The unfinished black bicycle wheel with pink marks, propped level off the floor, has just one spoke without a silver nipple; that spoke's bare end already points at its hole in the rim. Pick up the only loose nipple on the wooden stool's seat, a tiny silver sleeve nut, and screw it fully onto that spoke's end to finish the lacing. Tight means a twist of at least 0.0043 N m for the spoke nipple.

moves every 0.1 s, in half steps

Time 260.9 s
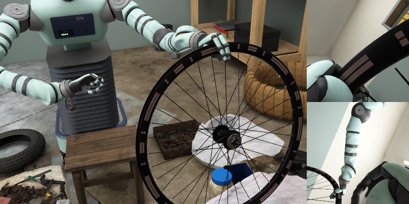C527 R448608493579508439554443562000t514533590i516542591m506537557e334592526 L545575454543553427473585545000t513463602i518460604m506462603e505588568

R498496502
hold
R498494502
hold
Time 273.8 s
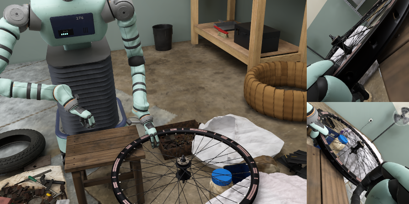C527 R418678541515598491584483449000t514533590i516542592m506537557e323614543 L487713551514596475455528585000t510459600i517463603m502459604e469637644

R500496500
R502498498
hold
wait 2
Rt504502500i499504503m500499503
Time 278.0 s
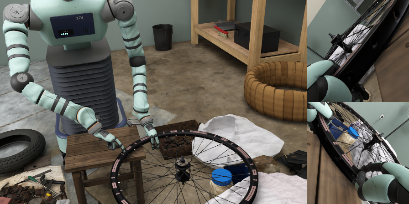C527 R442701528509599495588490453000t528565579i525595600m505534554e356618544 L487715551513596476455528585000t510458600i517463603m501458605e470637642

hold
Li499508496
L498494500
Ri500497502
L502494498500502500500t502482490i499511494
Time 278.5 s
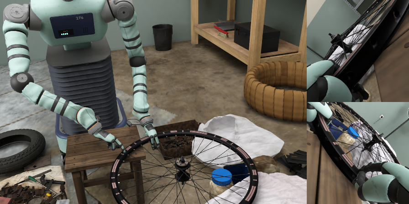C527 R442701528510599495588489453000t528565579i524596600m505534554e356618545 L487716551513596476455528585000t510458600i516462604m501458605e470638642

Ri500496502 L505492493500506500500
R498506502i500494503 L511492487498512500500
R498506502i499492503 L514492480498516500500t501482490i499507497
Ri500490504 L515490476500518502500
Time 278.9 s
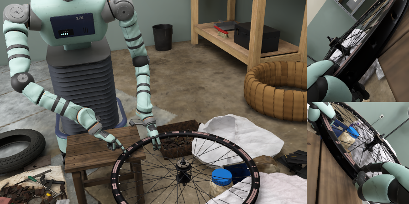C527 R442702528509599495588490453000t528565579i524600599m505534554e356618545 L489715548511596474463528588000t510457599i517462604m501458605e475637641

R496506502i500488505 L515490472502520502500
L515492472502522500500t501484491i499510495
R496506504i501486505 L515492470500524500500
R496508504i501485506 L513492470500524500500
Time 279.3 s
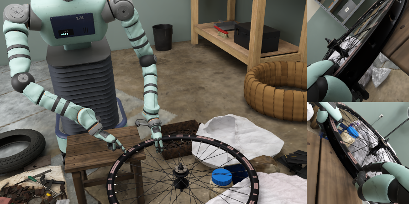C527 R442702528510599495587489453000t528565579i523600598m505534554e357618545 L492715543507596473476528593000t510457599i517463603m501459605e484635636

Ri501484506 L511492471500522500500
L509492473500520500500
R495508507i502482506 L505492475502518500500
R495510507i502481507 L504492479502514500500
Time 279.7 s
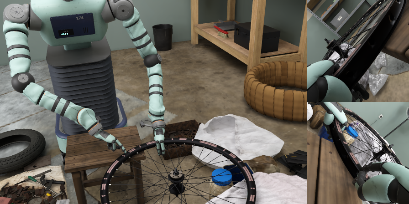C527 R442702528510599495587489452000t528565579i524600598m505534554e357619545 L494715538504596472487528595000t510457598i517463603m501459605e490633630

Ri502480507
Ri502479507
Ri502478507
Ri501477507
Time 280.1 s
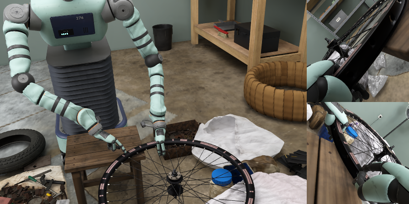C527 R442702527511599495587488452000t528565579i524600599m505534554e356619546 L494715537503596473489528595000t510456598i517463603m502459605e491633628

Ri501476507 L497492494
R495510507i501475507 L499492490t500485492
Ri501474507 L498492486
Ri501474507 L498492482
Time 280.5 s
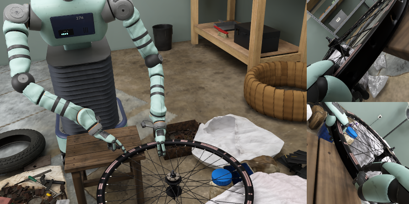C527 R442702527511599495587488452000t528565579i524598599m505534554e356619546 L495715536503596473489528595000t510456598i517463603m501459605e492633627

Ri500473507 L496492484
Ri500472507 L497492488
Ri500471507 L495494494t499491496i499506497m502506497
Ri500471506 L496494498t500498500i500501500m500501500
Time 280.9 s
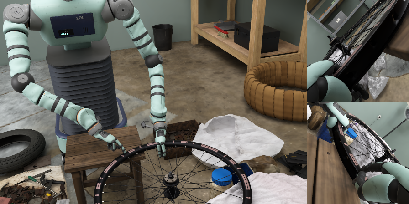C527 R442701527511599495587487452000t528565579i524596600m505534554e356619546 L495715535503596472489528595000t510457599i517462603m501458605e492633626

Ri500470506 L496494500t500501500i500499500m500499500
R493512511i500469506 L496494500t500501500i500499500m500499499
Ri499469505 Lt500502500i500498499m500498499
Ri499469505 Lt500503500i500497500m500497499
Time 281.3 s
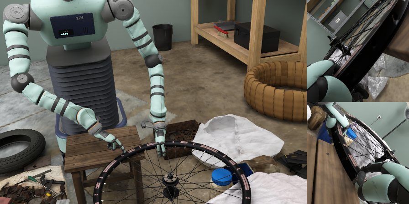C527 R442701527511599495587487452000t528565579i524593601m505534554e356619546 L494715535503596472490528595000t510458598i517462603m501456605e492633626

Lt500513503i501488501m499491500
R493514507 Lt501526505i501479502m500487500
Ri499470504 Lt503537505i502471503m501485500
Lt505538501i501476502m501481500
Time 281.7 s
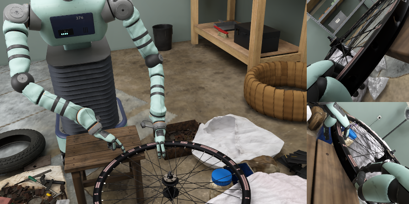C527 R442701527512599495587487452000t528565579i525592602m505534554e356619546 L494714535503596472490528596033t511486604i518439605m501442605e492632626

Lt502519501i500485501m502485501
R493514507 Lt501502501i499494500
L500486502t500493501m502496500
R491514507i497472504 L499460508
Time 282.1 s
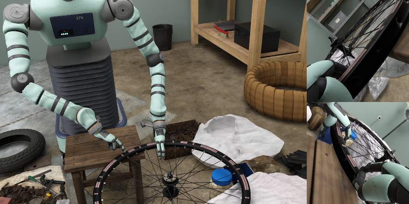C527 R443701527512599495587487452000t528565579i526591602m505534554e356619545 L494712535503596473490528596053t513495605i518429605m503429605e494632626

L498436518e560464529
L497422525
R493514507 L497422523
Ri497473504 L496438517
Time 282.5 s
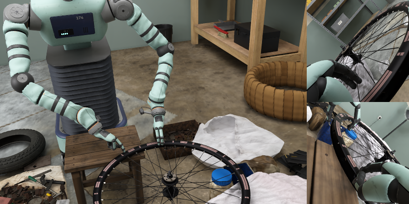C527 R443701528512599495587487452000t528565579i525590603m505534554e356619545 L494697540503596473490527596051t513493604i518429605m504429605e508622633

L497460510
R491514505i497474504 L498480504
Ri497475504
hold
Ri497476504
hold
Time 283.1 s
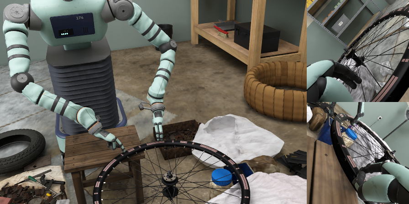C527 R443701528512599495587488453000t528565579i525590603m505534554e356619545 L493693541503596473490528596051t513493604i518429605m504429605e511619635

Ri496476503
hold
R491514505i496477503 L502498498
R490514503
Ri497479503
hold
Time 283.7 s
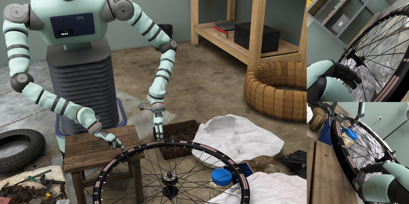C527 R443700528511599495587488453000t528565579i525589603m505534554e356619545 L494693541503596473490528596051t513493604i518429605m504429605e511619634

R490514503i497480503
R490512503i497481503
R489512505
Ri496482503
Ri497482503
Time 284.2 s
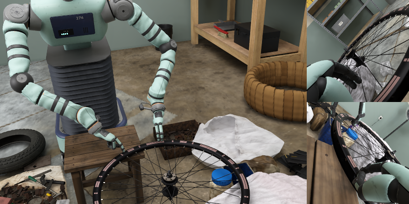C527 R442701528511599495588488453000t528565579i524590603m505534554e355619545 L494693541503596473490528596051t513493604i518429605m504429605e511619634

Ri497482503
Ri497483503
hold
Lt500501500i500498500m500502500
Ri497484503 Lt500506501i498493501m500516493
Lt500512500i497487500m501530478
Ri498485503 Lt500515499i496486498m501530464
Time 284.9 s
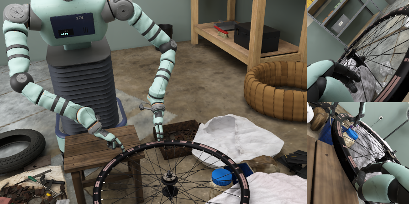C527 R442701529511599495588488453000t528565579i524590602m505534554e355618545 L494693541503596473490528596052t513498605i516421606m502445597e511619634

Lt500512498i497490497m503518469
Li498494498
R492510501 Lm500502493
Lm500501495
